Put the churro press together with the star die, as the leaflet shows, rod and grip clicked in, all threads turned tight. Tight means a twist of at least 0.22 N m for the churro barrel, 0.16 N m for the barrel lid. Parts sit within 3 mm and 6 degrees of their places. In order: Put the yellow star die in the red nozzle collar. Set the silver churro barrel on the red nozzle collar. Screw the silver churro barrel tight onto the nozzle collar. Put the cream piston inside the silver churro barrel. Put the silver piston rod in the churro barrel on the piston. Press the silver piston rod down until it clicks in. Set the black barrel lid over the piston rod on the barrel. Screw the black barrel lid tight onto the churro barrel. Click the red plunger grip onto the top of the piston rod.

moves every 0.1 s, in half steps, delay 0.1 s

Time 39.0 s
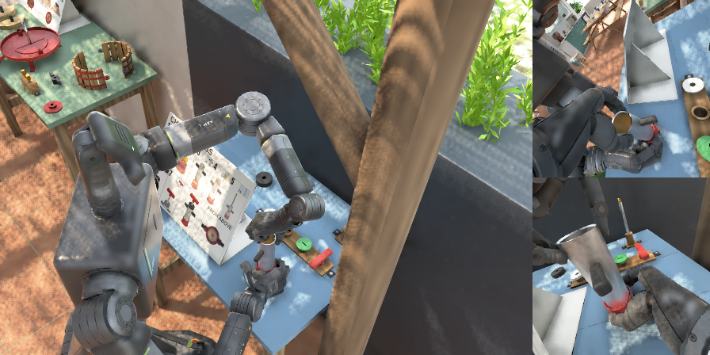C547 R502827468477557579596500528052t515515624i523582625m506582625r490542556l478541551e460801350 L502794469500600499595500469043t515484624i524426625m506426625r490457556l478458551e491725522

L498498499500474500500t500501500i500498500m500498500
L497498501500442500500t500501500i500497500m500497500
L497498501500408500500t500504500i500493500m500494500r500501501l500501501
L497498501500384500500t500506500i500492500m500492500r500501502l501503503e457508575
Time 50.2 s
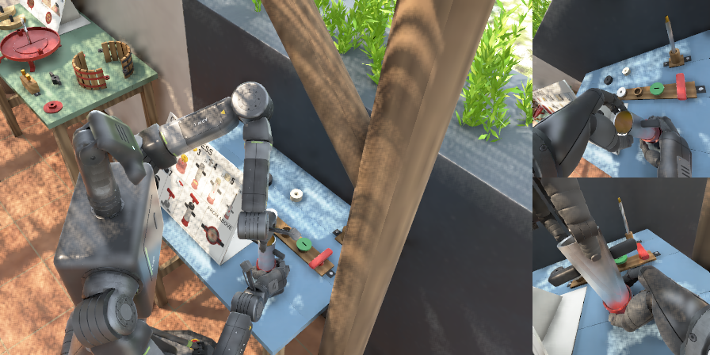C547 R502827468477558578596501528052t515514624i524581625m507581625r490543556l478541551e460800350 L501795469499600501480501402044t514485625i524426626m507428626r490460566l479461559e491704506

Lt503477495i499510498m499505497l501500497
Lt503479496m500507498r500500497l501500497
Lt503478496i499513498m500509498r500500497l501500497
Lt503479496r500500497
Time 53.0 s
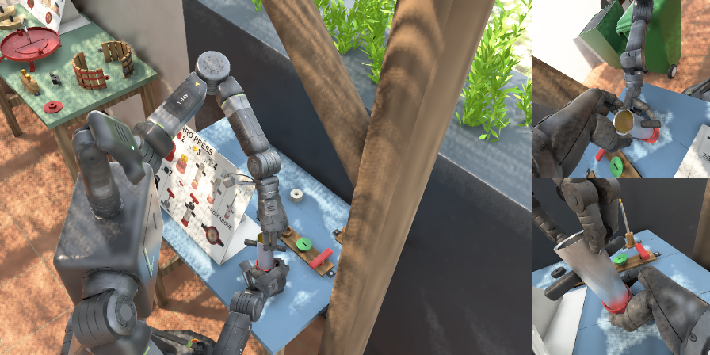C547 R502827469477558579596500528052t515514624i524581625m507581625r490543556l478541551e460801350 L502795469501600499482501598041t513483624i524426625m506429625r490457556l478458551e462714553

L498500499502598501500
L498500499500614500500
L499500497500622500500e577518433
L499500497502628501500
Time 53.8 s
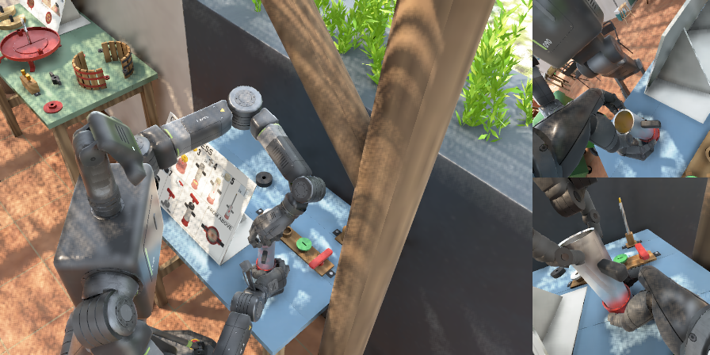C547 R502827468477558578596500528052t517514624i524581625m507581625r490543556l478541551e460801350 L502795469500600499598500519041t514483624i524426625m506429625r490457556l478458551e485729534

L497498501502584501500
L498498499502550501500
hold
hold
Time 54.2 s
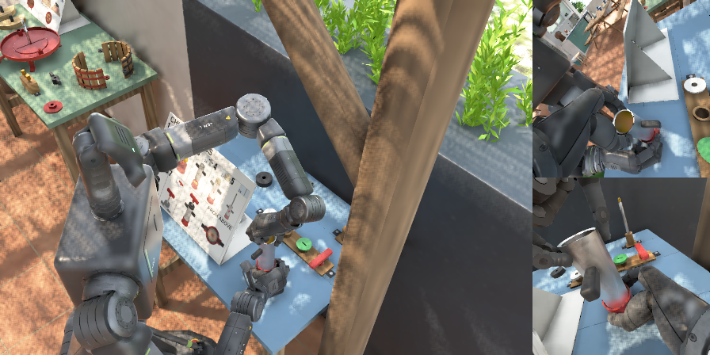C547 R502827468477558578596500528052t517514624i524581625m507581625r490543556l478541551e461801350 L502795469499600500595501469041t514483624i524426625m506429625r490457556l478458551e491727522

hold
L497498501500500500500t501489498i499506499m500504499
L497496501500502500500t501500500i500501500m500501500
L497496501500504500500t500501500i500499500m500499500
L498498499501504498500t500501500i500498500m500498500
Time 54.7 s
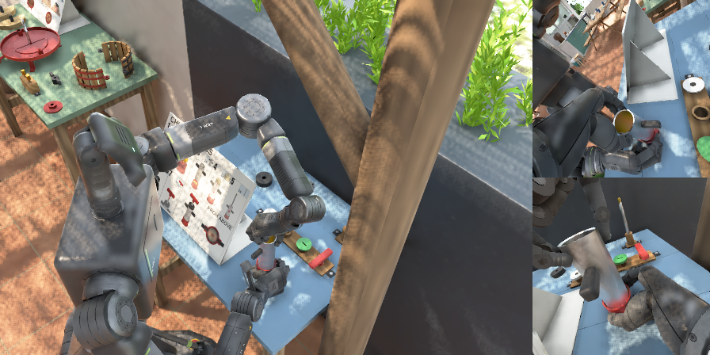C547 R502827468477558578596501528052t517514624i524581625m507581625r490543556l478541551e461801350 L502795469499600500595501469042t514484624i524426626m506428625r490457556l478458551e491727522

L498498499501504498500t500501500i500497500m500497500
L498498499500500500500t500502500i500497500m500497500
L498498499500474500500t501507500i500492500m500490500r500502503l500501503
L498498499500440500500r500503504e482500536
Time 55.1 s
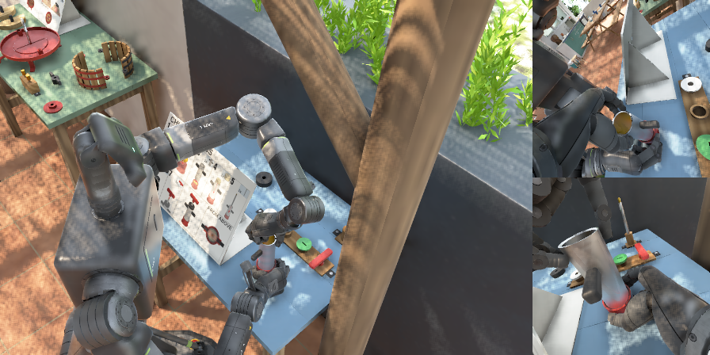C547 R502827468477558578596501528052t516514624i524581625m507581625r490543556l478541551e461801350 L502795469500600500594500467048t513487625i524423626m506425626r490457556l478458551e491727522

L497498501498408499500t501503500r500502506l501502506
L497498501498386499500r500500504l501501503e457502575
L496500500500374500500t501498500m501500500r500500503
L497498501500370500500r500500502l500500502e432498589
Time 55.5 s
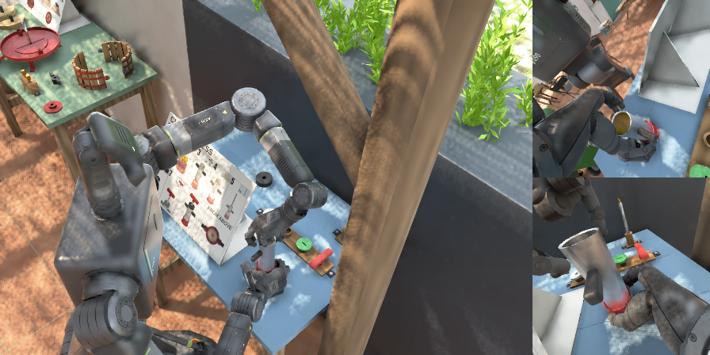C547 R502827468477557578596500528052t516514624i524581625m507581625r490543556l478541551e460801350 L502795469500600500598500522061t515492625i524416626m506416625r490459562l479460556e486727531

L497498501498372499500t500499500r500500502
L498496499498376499500r500500502e418488580
L496496498498384499500r500500502l500500502
L497496496498394499500e434472548
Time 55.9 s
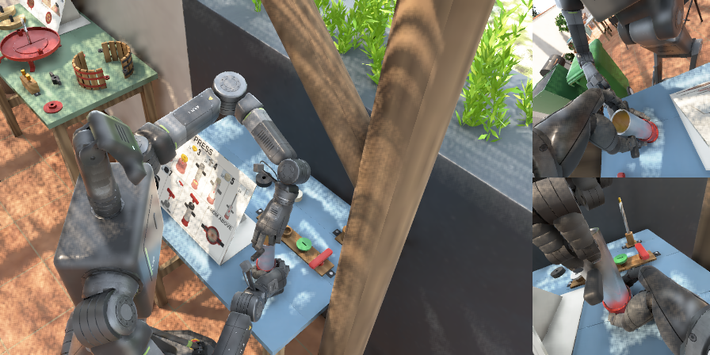C547 R502827468477558578596500528052t516514624i524581625m507581625r490543556l478541551e460801350 L502795470500600500545500589059t515490625i524416626m507416625r490459564l478460558e472727548

L497498496500406500500
L498498495500422500500e470452512
L497496496500434500500
L499496497500440500500e483476507
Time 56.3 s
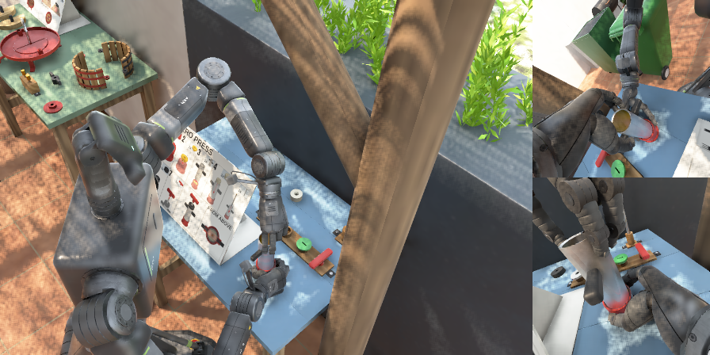C547 R502827468477558578596500528052t516514624i524581625m507581625r490543556l478541551e460801350 L502795469500600500481500598059t515490625i524416626m507416625r490460566l478460559e462720555

L497498496500440500500e484516514
L499500497500434500500e489548517
L500500500500430500500
L503496499501428498500
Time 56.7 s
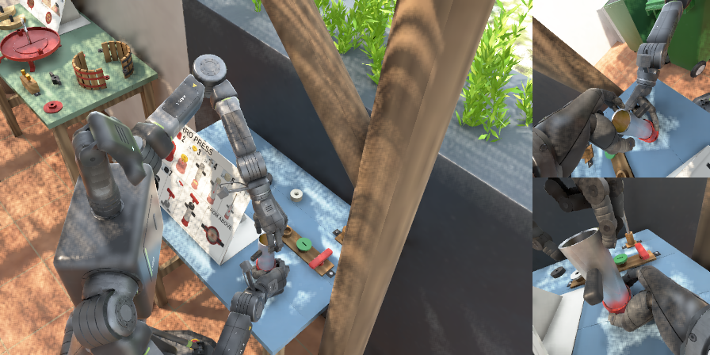C547 R502827468477558578596500528052t516514624i524581625m507581625r490543556l478541551e460801350 L501795469500600500442500582059t515490625i524416626m507416625r490460566l478460559e459721557

L502496496501422498500
L500496496501410498500
L500498496500398500500
L502498496500386500500
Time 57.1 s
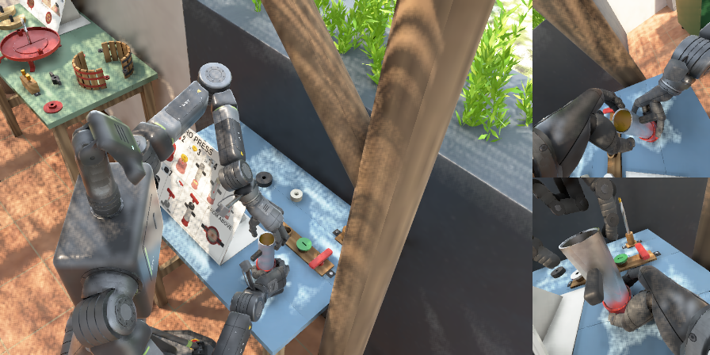C547 R502827468477558578596500528052t516514624i524581625m507581625r490543556l478541551e460801350 L501795469500600501409500541059t515490625i524416626m507416625r490460566l478460559e464726554

L502500496500378500500e606512394
L499500497503370499500e604502379
L497498496502372501500e584466370
L497498496504370502500e563424371
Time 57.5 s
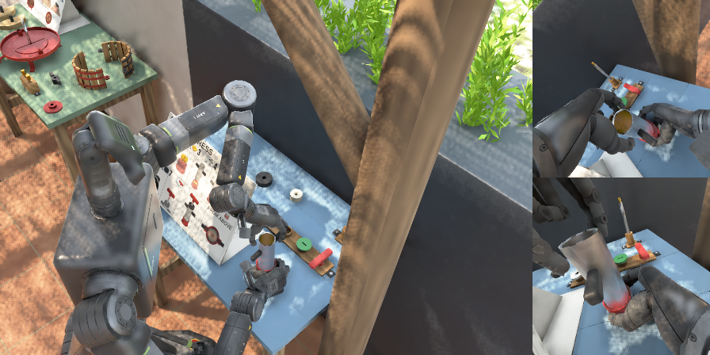C547 R502827468477558578596500528052t516514624i524581625m507581625r490543556l478541551e460801350 L502795469500600499408499461059t515490625i524416626m507416625r490460566l478460559e483729536

L498498499504378502500t500497500i500502500m500503500e538406387
L497494501504414500500t500492500i500508500m500509500e517434424
L497494501502450501500t500488500i500512500m500512500
L497498501500476500500t500489500i500512500m500512500
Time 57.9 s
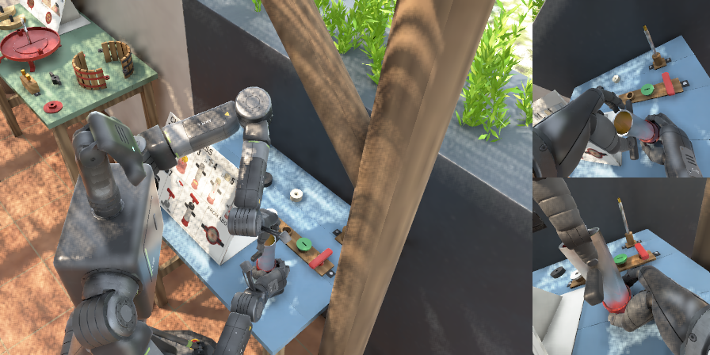C547 R502827468477557579596500528052t516514624i524581625m507581625r490543556l478541551e460801350 L502795469500600500462500408053t515487625i524419626m507420626r490460566l478460559e492715515

L499500502500482500500t500503500i500513500m500509500e502490487
L491504491500488504500t502494499i499502499m499502499e496442454
L486506487501490507500t503483497i498503498m499504497r500500497l501500498e474364389
L496500498500484500500t504474495i498505498m500505497e447334358
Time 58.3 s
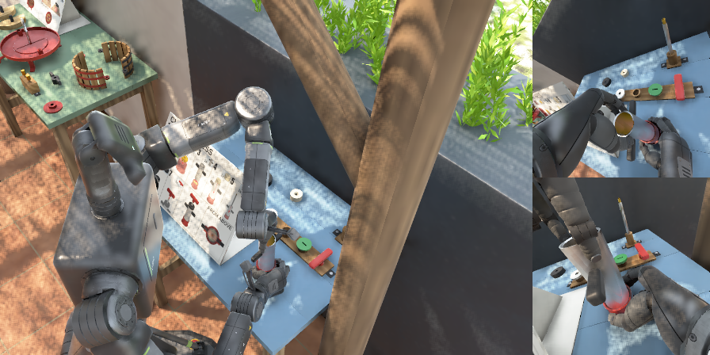C547 R502827468477558578596500528052t515514624i524581625m507581625r490543556l478541551e460801350 L501795469499600500475500403043t513487625i525428626m506429626r490460566l478460559e492710510

L507492508500478496500t502481496i498511498m500508497r500500497l501499497e455392405
L507492508499480497500t502481496i498514497m500511497r500500497e483468472
L502494505500488500500r500500497l500500498e501502503
Rt501537490 L502496505500494500500m500510497r500500497l500500498
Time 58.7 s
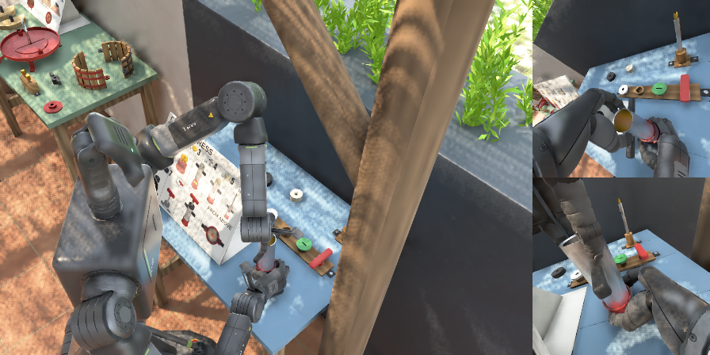C547 R502827468477557579596500528052t517514624i524581625m507581625r490543556l478541551e460800350 L501795468500600500487500401041t514482624i524424625m506427625r490459562l479460556e485689492

hold
L497494501i499512498r500499497l500499498
hold
L497494501501514498500t503471493i498516497m500513496l500499498e501504512
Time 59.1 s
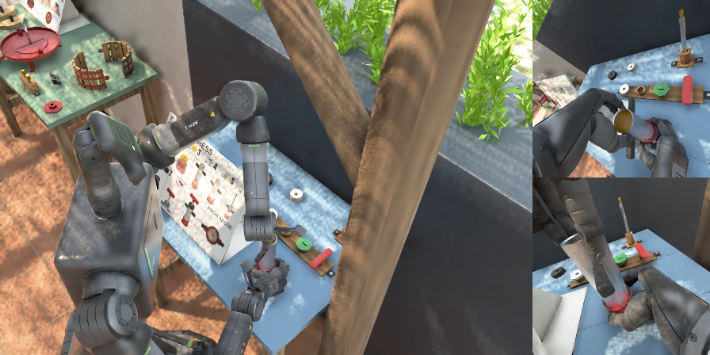C547 R502827468477557578596501528052t517514624i524581625m507581625r490543556l478541551e461801350 L502796469499600500490500401041t514482624i524425625m506428625r490459559l479459554e486690493

L499496502500540500500t504465489i497519495m500516494r499499498l500499498e507518537
L497498501500570500500t504464489i497521495m500517494e514538571
L497498501500598500500e513566609
Rt500537490 L497496501500616500500r500499499e504590638
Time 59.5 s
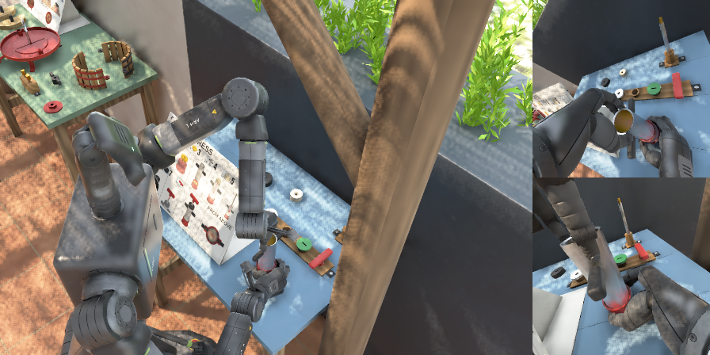C547 R502827468477557579596501528052t517514624i524581625m507581625r490543556l478541551e460801350 L502796469499600500466500406040t515482624i524426625m506429625r490458556l478458551e487693500

L499496502499620497500t502463488e481574640
L499496502499620497500e455546632
L496496498499624497500e431530631
L496496498501626498500
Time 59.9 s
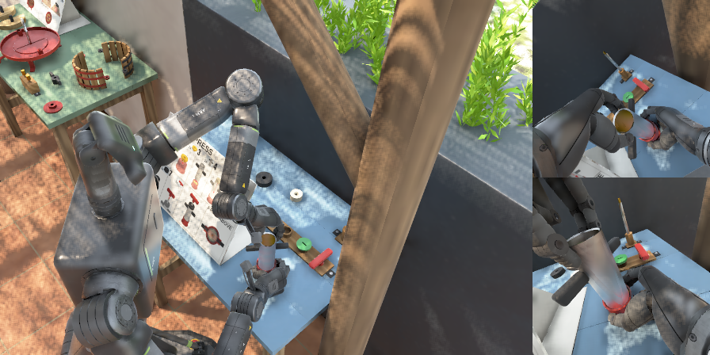C547 R502827468477557579596500528052t516514624i524581625m507581625r490543556l478541551e460801350 L502796469499600500409499459040t516482624i524426626m506429625r490457556l478458551e484707526

L496496498500624500500
L496496498498612499500e414488576
L497494496498590499500
L497496496498570499500
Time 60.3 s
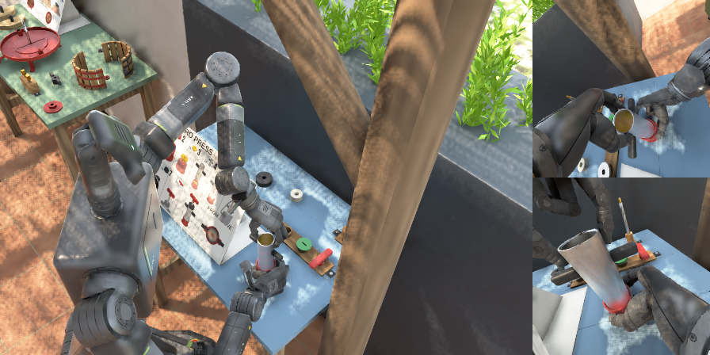C547 R502827469477557579596500528052t515514624i524581625m507581625r490543556l478541551e460801350 L502796470500600501408500540040t515482624i524426626m506429625r490457556l478458551e468709547

L498496495499560502500e481466497
L499496497499556502500e487478498
L498496499499550502500e493492501
L498496499500544500500e496500503
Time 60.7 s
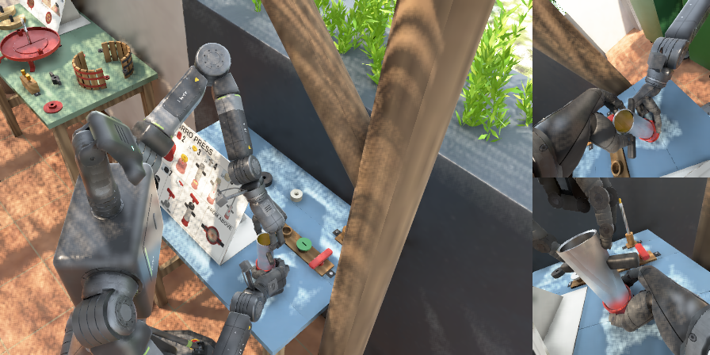C547 R502827468477557579596500528052t514514624i524581625m507581625r490543556l478541551e460801350 L502796469500600500435500576040t515482624i524426626m506429625r490457556l478458551e463704548

L498498499500542500500e501508503
L499498497500542500500e500532513
L497496496500544500500e499560524
L495496496502552501500e502580528
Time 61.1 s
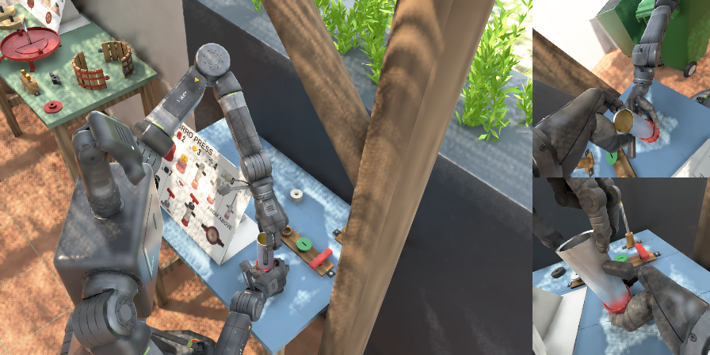C547 R502827468477557579596500528052t514514624i524581625m507581625r490543556l478541551e460801350 L502796469500600500459501591040t515482624i524426626m506429625r490457556l478458551e462706550

Rt504537490i498483498 L496496498502566501500e511594519
L496498498500580500500e522596504
L497498501500594500500
L498498499500610500500
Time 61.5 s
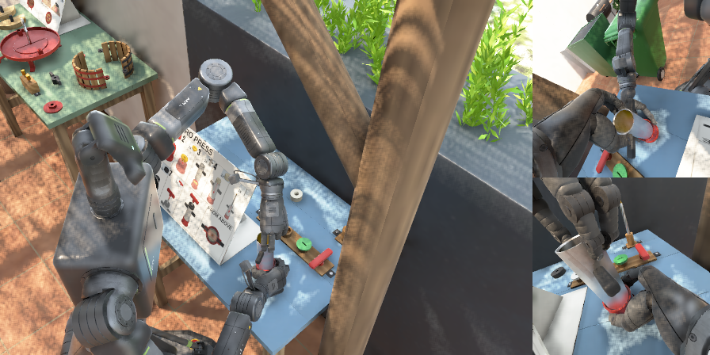C547 R502827469477558579596500528052t515514624i524581626m507581625r490543556l478541551e460801350 L502796469500600500501500600040t514482624i524426626m506429625r490457556l478458551e464724554

L497498496500620500500e577520433
L497498496500624500500
L498498499500624500500e575502414
L498498499502622501500
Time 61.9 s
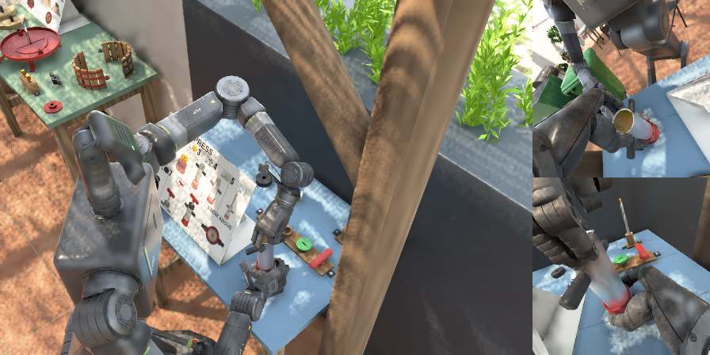C547 R502827469477557579596500528052t516514624i524581626m507581625r490543556l478541551e460801350 L502796469500600499572500570040t514482624i524426626m506429625r490457556l478458551e477730543

L496496498503614499500e557486416
Re500498500 L496496498501594498500e540482433
L497496501500566500500
L497498501502532501500
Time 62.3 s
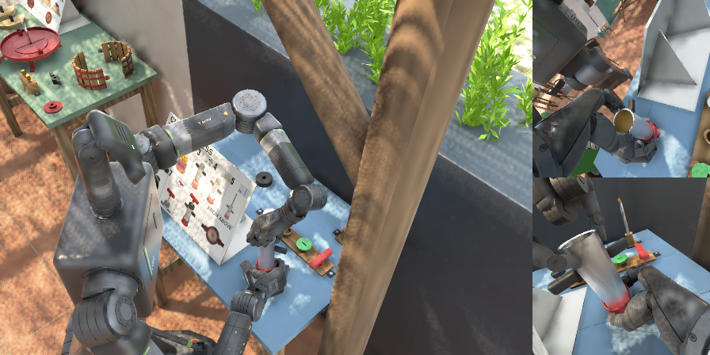C547 R502827468477558579596500528052t517514624i524581626m507581625r490543556l478541551e460800350 L502796469500600499600500500040t514482624i524426626m506429625r490457556l478458551e489728528

hold
hold
L497496501500524500500
L498498499500552500500e512490470
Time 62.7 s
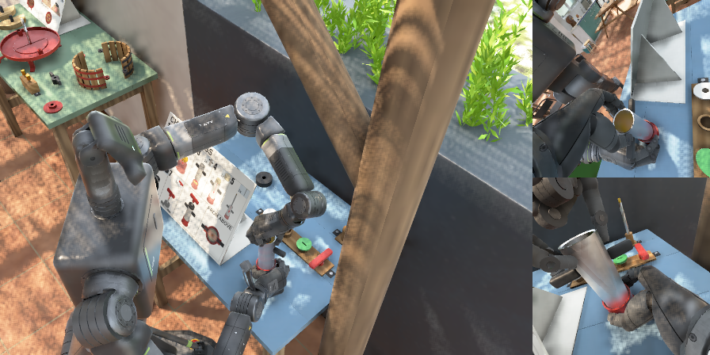C547 R502827468477558578596500528052t517514624i524581626m507581625r490543556l478541551e460801350 L502796469500600500599500486040t514482624i524426626m506429625r490457556l478458551e490728525

Re503500499 L496498498500568500500
L498496499502564501500
Rt500537489i498482497 L500496500502540501500
hold
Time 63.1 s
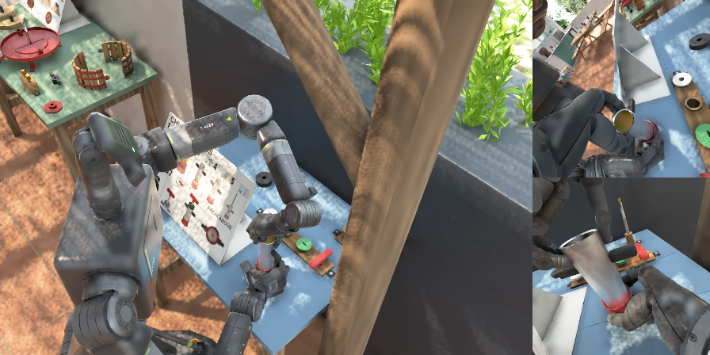C547 R502827468477557579596500528052t517514624i524581626m507581625r490543556l478541551e460801350 L502796469500600499586500449040t514482624i524426626m506429625r490457556l478458551e492725519

hold
L497496501500500500500
hold
L497496501500518500500
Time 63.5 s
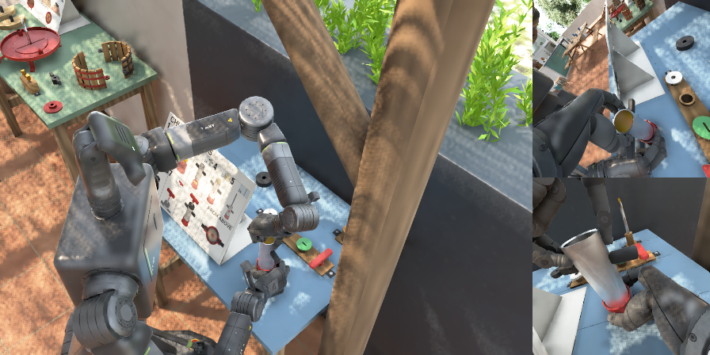C547 R502827468477558578596501528052t517514624i524581626m507581625r490543556l478541551e460801350 L502796469500600500582500443040t514482624i524426626m506429625r490457556l478458551e493726518

L497496501500546500500
Rt499536489 L498496499502554501500e506484478
L496496498502534501500
hold
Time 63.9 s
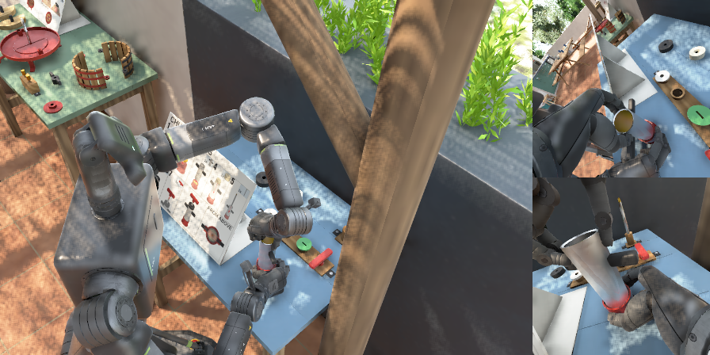C547 R502827468477557578596501528052t517514624i524581626m507581625r490543556l478541551e460801350 L502796469499600499567500425040t514482624i524426626m506429625r490457556l478458551e494725516

hold
hold
L497496501500534500500e502490492
L498496499500564500500e502464479
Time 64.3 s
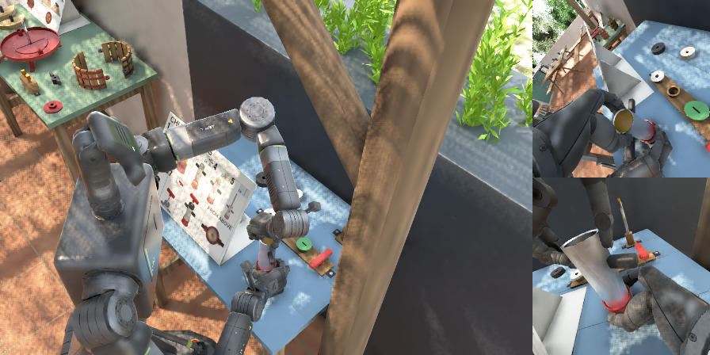C547 R502827468477557578596501528052t516514624i524581626m507581625r490543556l478541551e460801350 L502796469499600500563500422040t514482624i524426626m506429625r490457556l478458551e494724515

L498496499503554499500
Le500476487
Rt499536490
L499496502500500500500
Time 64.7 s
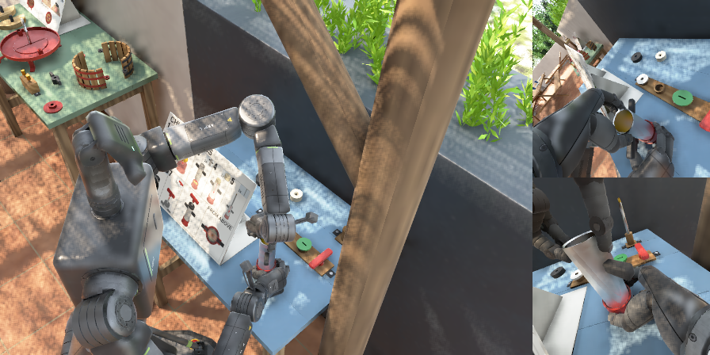C547 R502827468477557579596501528052t516515624i524581626m507581625r490543556l478541551e460800350 L502796469500600500536500407040t514482624i524426626m506429625r490457556l478458551e494719512

hold
Lt501481496i498511498m500508498
Lt501500500i500501500m500501500
Lt500501500i500499500m500499500
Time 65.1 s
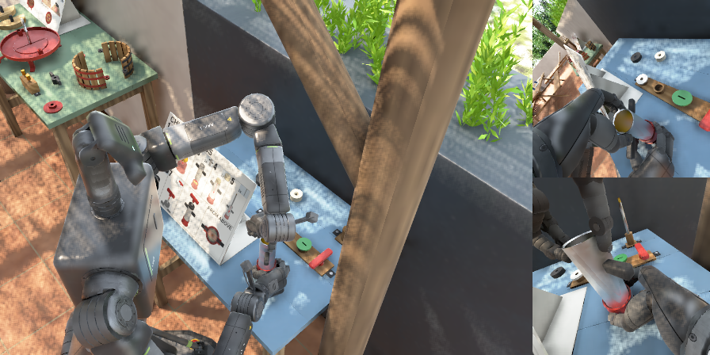C547 R502827468477557578596501528052t516515624i524581626m507581625r490543556l478541551e460800350 L502796469500600500536500407040t514482624i524426626m506429625r490457556l478458551e494718512

L498496499t500501500i500498500m500498500
Lt500500499i500497500m500498500
Lt500501500i500497500m500498500
Lt501506500i500493500m500491500r500500503l501502502
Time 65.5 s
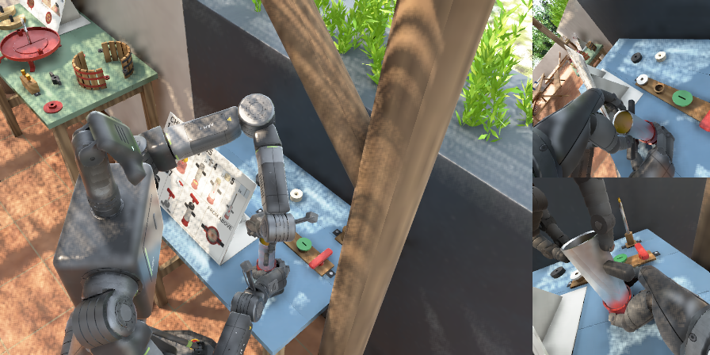C547 R502827468477557578596501528052t515515624i524581626m507581625r490543556l478541551e460800350 L502796469500600500536500407046t513486624i524424626m506426626r490457556l478458551e494718512

Lt502507500i500493499m500490499r500501504l500501503
Lt502505500r500502507l501502505
Lt501501500i500498500l500501504
L498498499500486500500t500498500r500500504
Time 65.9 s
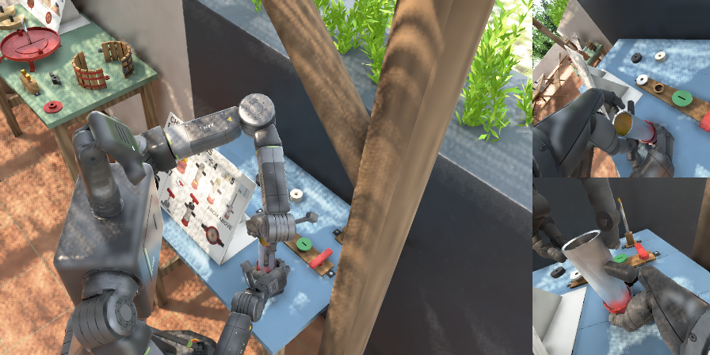C547 R502827468477557578596501528052t514515624i524581626m507582625r490543556l478541551e460800350 L502796469500600500536500407061t515492624i524416625m506416625r490459560l478460554e494718512

L498498499500458500500r500500502l500500502
L497496501500428500500r500500502e497512514
L497498501500402500500l500500502
L497498501500386500500r500500502e488512539
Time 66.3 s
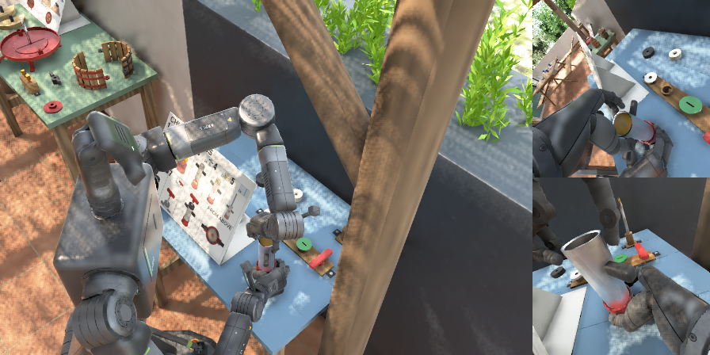C547 R502827468477557578596501528052t514515624i524581626m507582625r490543556l478541551e460800350 L502796469500600500559500419060t515491624i524416626m506416625r490459564l478460558e494720513

L497498501500382500500l501500501
L497496501500382500500e473510565
L496498498498382499500
L498498499498390499500l500501500e460506572
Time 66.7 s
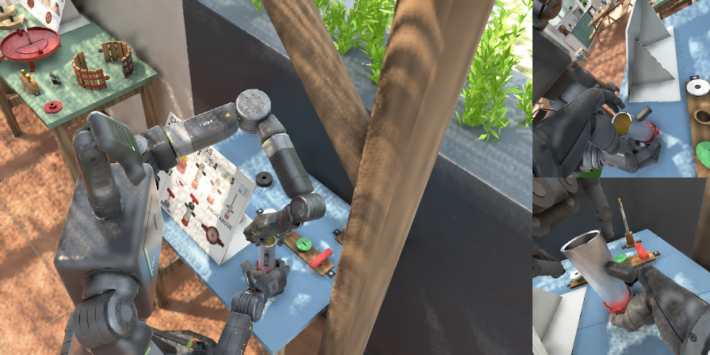C547 R502827468477557578596501528052t514515624i524581626m507582625r490543556l478541551e460801350 L502796469500600500599500486060t515491624i524416626m506416625r490459566l479460559e490722523

Rt503536490 L497498501500408500500
L497496501500436500500
L496498498500470500500
hold
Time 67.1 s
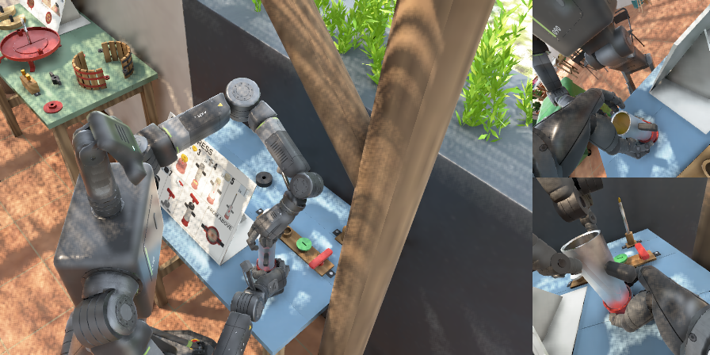C547 R502827468477558578596501528052t514515624i524581626m507582625r490543556l478541551e460801350 L502796469500600500587500549060t515491624i524416626m506416625r490459566l479461559e483723536

L499498497500500500500
L499498497
hold
hold
